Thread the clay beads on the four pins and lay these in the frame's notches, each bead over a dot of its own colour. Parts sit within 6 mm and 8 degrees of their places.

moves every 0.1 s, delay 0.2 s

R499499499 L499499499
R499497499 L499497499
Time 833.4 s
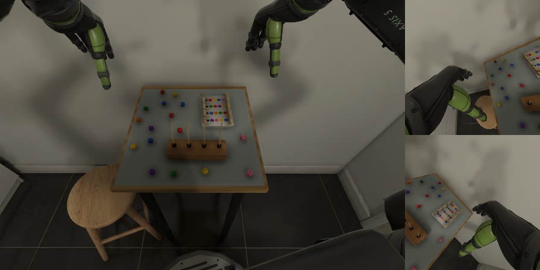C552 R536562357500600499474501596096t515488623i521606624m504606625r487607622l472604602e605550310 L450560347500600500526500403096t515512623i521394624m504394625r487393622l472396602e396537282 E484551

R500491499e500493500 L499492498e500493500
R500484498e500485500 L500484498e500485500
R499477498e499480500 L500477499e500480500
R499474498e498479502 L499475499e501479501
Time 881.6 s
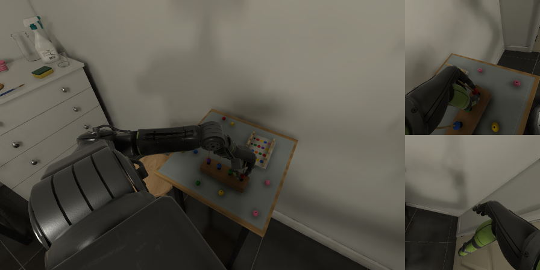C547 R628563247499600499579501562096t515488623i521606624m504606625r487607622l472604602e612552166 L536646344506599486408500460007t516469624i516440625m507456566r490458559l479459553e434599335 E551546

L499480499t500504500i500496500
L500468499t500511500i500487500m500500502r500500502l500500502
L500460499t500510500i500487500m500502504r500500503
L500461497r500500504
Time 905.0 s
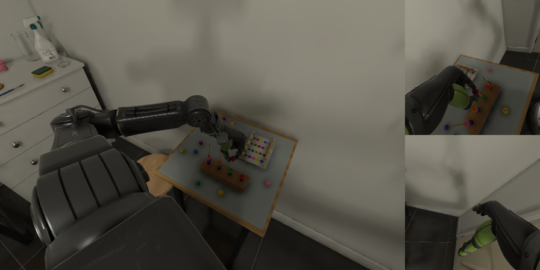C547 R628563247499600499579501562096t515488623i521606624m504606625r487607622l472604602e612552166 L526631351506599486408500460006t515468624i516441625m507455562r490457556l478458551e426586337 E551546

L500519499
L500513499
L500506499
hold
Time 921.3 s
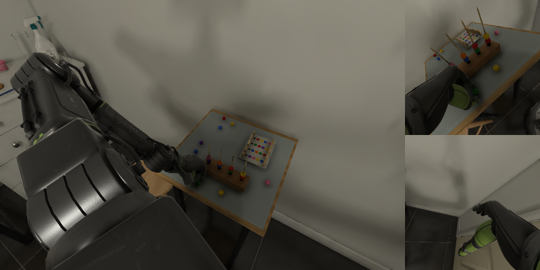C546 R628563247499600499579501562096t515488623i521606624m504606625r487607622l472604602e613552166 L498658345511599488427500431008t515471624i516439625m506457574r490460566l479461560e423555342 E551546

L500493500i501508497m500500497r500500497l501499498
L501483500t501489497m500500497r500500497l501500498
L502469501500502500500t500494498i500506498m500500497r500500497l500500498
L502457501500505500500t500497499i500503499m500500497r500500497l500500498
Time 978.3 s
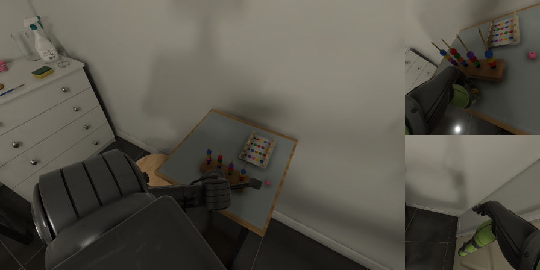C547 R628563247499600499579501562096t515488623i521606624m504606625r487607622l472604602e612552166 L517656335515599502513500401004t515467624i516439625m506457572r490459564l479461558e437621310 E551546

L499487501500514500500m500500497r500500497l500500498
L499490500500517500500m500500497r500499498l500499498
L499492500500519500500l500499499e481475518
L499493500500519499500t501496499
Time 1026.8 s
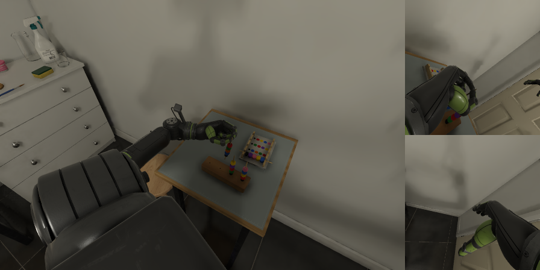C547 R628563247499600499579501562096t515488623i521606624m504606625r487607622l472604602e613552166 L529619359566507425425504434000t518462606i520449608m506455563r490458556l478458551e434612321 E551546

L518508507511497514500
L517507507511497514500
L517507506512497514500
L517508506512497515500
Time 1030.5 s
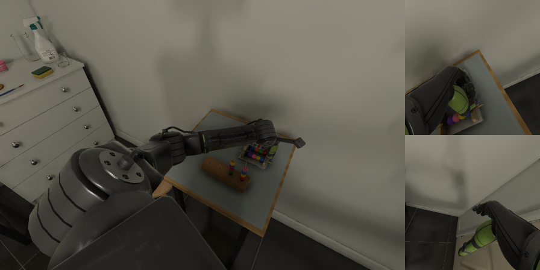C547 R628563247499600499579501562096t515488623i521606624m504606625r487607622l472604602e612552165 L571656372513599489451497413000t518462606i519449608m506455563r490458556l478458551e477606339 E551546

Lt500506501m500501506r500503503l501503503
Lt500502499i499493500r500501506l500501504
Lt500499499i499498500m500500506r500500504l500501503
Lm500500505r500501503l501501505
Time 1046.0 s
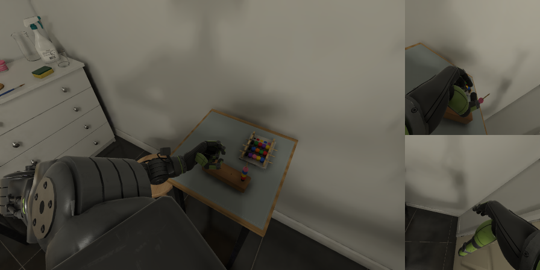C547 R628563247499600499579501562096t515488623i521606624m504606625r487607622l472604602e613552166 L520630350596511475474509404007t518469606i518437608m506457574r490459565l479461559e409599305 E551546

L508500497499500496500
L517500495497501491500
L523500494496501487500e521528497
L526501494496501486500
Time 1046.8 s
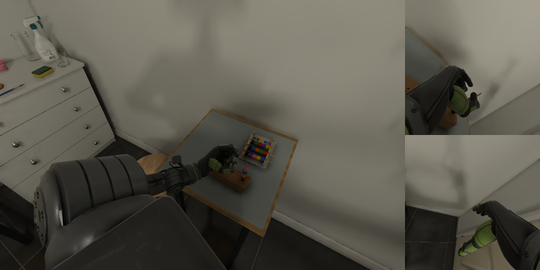C547 R628563247499600499579501562096t515488623i521606624m504606625r487607622l472604602e613552166 L533629347595488473474508404007t518469606i518437608m506457574r490459565l479461559e420612303 E551546

L508499497
hold
hold
hold
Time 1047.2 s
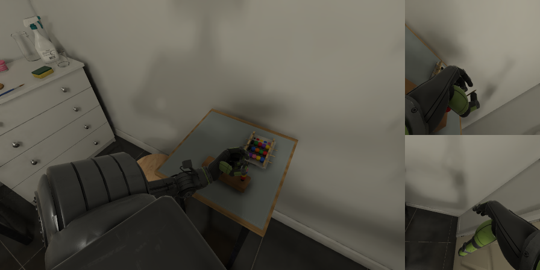C547 R628563247499600499579501562096t515488623i521606624m504606625r487607622l472604602e612552166 L540629345595484473474509404007t518469606i518437608m506457574r490459565l479461559e425617302 E551546

hold
Lt500495500i500505500
L500500499
Li501505500
Li501505500
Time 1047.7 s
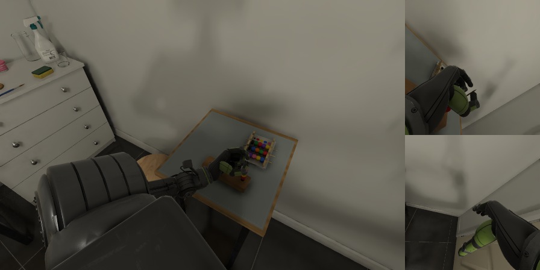C547 R628563247499600499579501562096t515488623i521606624m504606625r487607622l472604602e613552166 L540630345595484473474508404002t518465606i518440608m506457574r490459565l479461559e425617302 E551546

Li501505500
Lt500499500i500505500
Lt500502500i500501500
Lt500499499i500502498m500500499l500500499
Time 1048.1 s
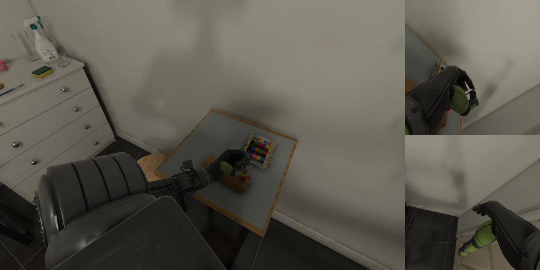C547 R628563247499600499579501562096t515488623i521606624m504606625r487607622l472604602e613552166 L540630345595484473474508404000t518464606i519446608m506457574r490459565l479461559e425617302 E551546

Lt500496498i501505497m500500497r500500497l500500497
L499499499l501500497
Lm500500497r500500497
Lt500496499i500503499m500500497r500500497l501499498
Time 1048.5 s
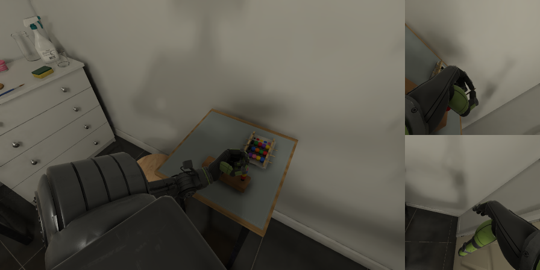C547 R628563247499600499579501562096t515488623i521606624m504606625r487607622l472604602e613552166 L540630344595484473474508404000t518463605i520448607m506457572r490459563l479461557e425617302 E551546

Lm500500497l500500498
Lm500500497r500500497l500500498
Lt501496498i501504498m500500497r500500497l500500498
Lm500500497l500499498
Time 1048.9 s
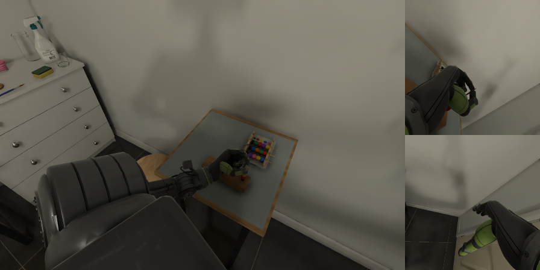C547 R628563247499600499579501562096t515488623i521606624m504606625r487607622l472604602e613552166 L540630344595484473474508404000t518462606i519449607m506457568r490460560l479460554e425617302 E551546

hold
Lm500499497r500499498l500499498
hold
L500496500
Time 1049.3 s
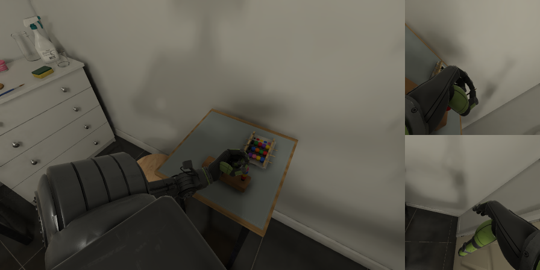C547 R628563247499600499579501562096t515488623i521606624m504606625r487607622l472604602e613552166 L540630344595484473474508404000t518462605i520449607m506456565r490459558l479459552e425617302 E551546

L500493500m500499499r499499499l500499499
L499494499
L499497499
hold
hold
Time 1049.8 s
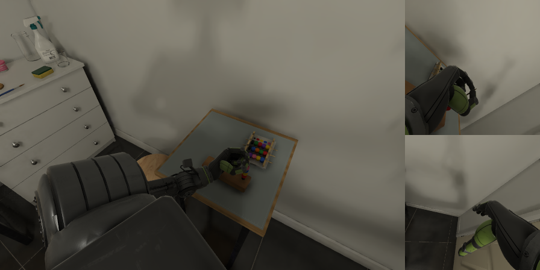C547 R628563247499600499579501562096t515488623i521606624m504606625r487607622l472604602e613552166 L540628344595484473474508404000t518462605i520449607m506455563r490458556l478458551e425617302 E551546

L500489500
L500479500
L500474501501500501500
L502476503501501502500
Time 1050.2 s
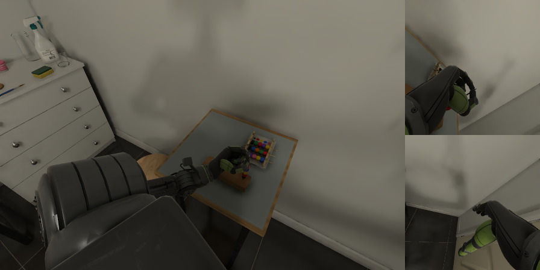C547 R628563247499600499579501562096t515488623i521606624m504606625r487607622l472604602e613552166 L540623345595485473474508404000t518462605i520449607m506455563r490458556l478458551e424616302 E551546

L507484510502502506500
L512494517504502510500
L514502521505502514500
L515506522506503516500
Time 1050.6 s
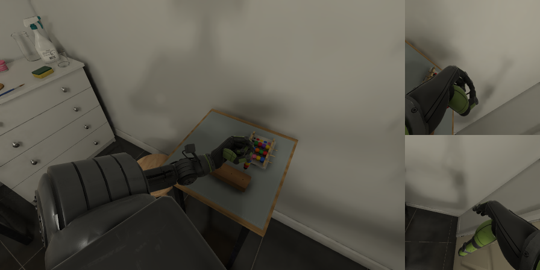C547 R628563247499600499579501562096t515488623i521606624m504606625r487607622l472604602e613552166 L543617349595494470471509405000t518461605i520449607m506455563r490458556l478458551e423613309 E551546

L515507521506504517500t500497499m500501502r500499501l501501501
L515507520506503517500
L514508519506503517500
L514508518506503517500
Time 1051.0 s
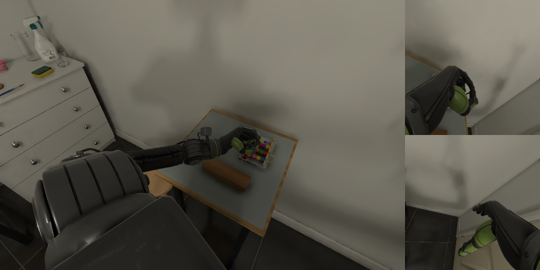C547 R628563247499600499579501562096t515488623i521606624m504606625r487607622l472604602e613552166 L549621357593517467465510407000t518461605i520449607m506455564r490458557l478459551e426607321 E551546

L513508518506503517500m500500501r500501501l500500501
L512508517506503517500
L512508517507503517500
L512508517507503517500
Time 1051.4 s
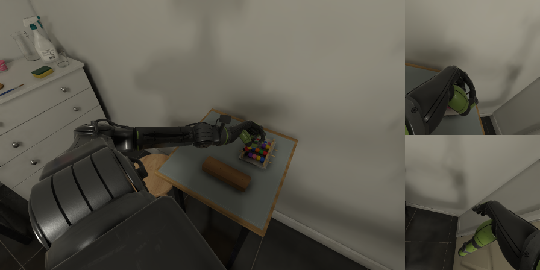C547 R628563247499600499579501562096t515488623i521606624m504606625r487607622l472604602e612552166 L556627365582545465457508410000t518461605i520449607m506456565r490458558l478459552e435592340 E551546

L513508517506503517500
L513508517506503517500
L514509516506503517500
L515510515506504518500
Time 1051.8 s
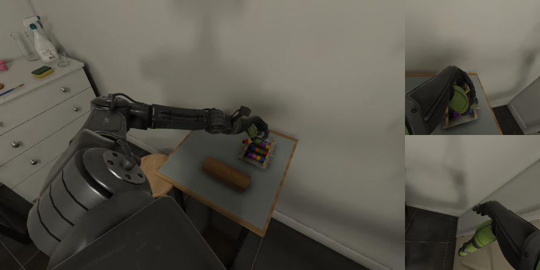C547 R628563247499600499579501562096t515488623i521606624m504606625r487607622l472604602e612552166 L561632373566568467451505413000t518461605i520449607m506456565r490458558l478459552e446581349 E551546

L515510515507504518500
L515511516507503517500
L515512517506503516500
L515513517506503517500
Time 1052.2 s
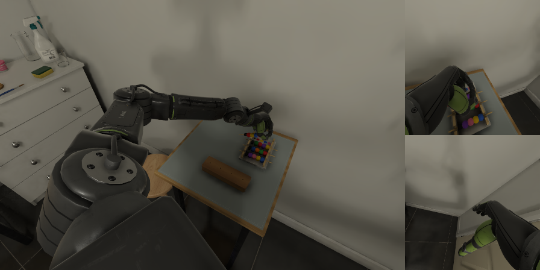C547 R628563247499600499579501562096t515488623i521606624m504606625r487607622l472604602e612552165 L567638381544585471446500416000t518461605i520449607m506456565r490458558l478459552e460580353 E551546

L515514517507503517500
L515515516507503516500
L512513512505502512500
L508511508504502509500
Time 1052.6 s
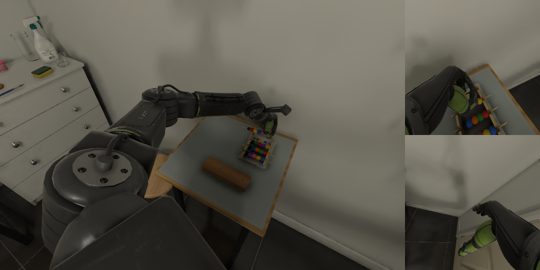C547 R628563247499600499579501562096t515488623i521606624m504606625r487607622l472604602e612552165 L573645389520595478443493418000t518461605i520449607m506456565r490458558l478459552e478581353 E551546

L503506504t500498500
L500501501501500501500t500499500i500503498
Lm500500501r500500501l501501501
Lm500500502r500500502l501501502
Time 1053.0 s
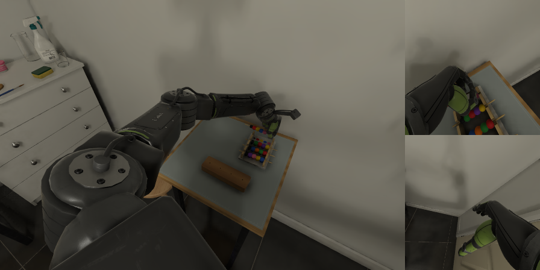C547 R628563247499600499579501562096t515488623i521606624m504606625r487607622l472604602e612552165 L575649391512597481442491419000t518461606i520449607m506456565r490458558l478459552e485582351 E551546

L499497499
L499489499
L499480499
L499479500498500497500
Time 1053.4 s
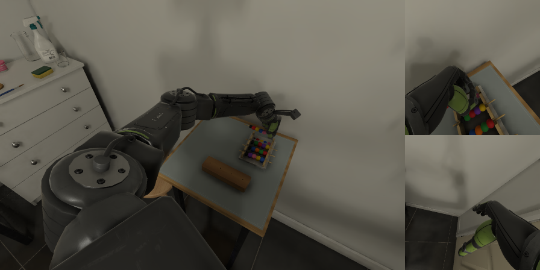C547 R628563247499600499579501562096t515488623i521606624m504606625r487607622l472604602e612552165 L575648391512597481442491419000t518461606i519449607m506456567r490458560l479460554e485582351 E551546

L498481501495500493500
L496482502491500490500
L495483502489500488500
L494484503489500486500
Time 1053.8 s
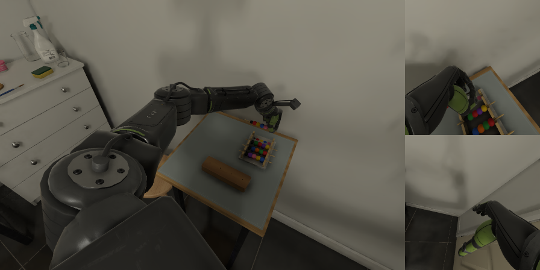C547 R628563247499600499579501562096t515488623i521606624m504606625r487607622l472604602e612552165 L574640391518595476442491419000t518461606i519449607m506456567r490458560l479460554e482579353 E551546

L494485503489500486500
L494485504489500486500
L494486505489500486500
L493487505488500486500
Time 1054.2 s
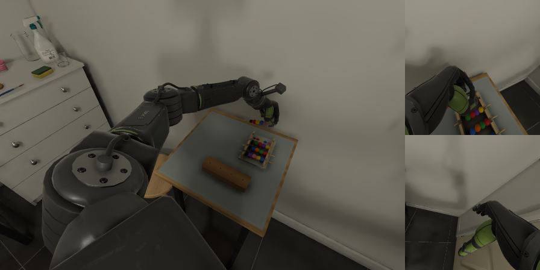C547 R628563247499600499579501562096t515488623i521606624m504606625r487607622l472604602e612552165 L573632392538583459439489421000t518461606i519449607m506456567r490458560l479460554e475581353 E551546

L492487504488500486500
L492487504489500486500
L492487505489500486500
L491487506489500486500
